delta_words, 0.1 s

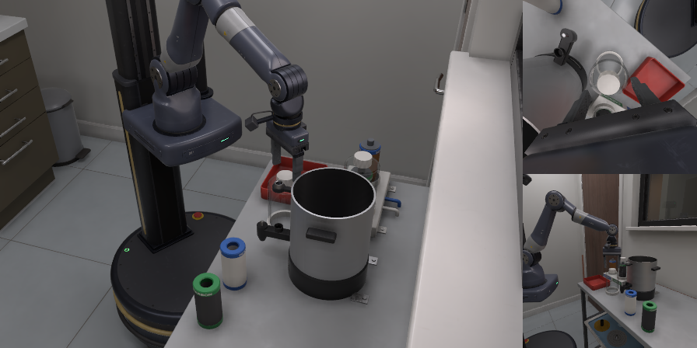R 49 773 1093, 0 100 -1, -53 1 85, 76. Base. Camera 957, -1 59 81, 100 1 0

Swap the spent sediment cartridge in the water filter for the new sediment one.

R right 12 up 15 away 18 tipnear 1 cw 4 tipright 2 B500500500
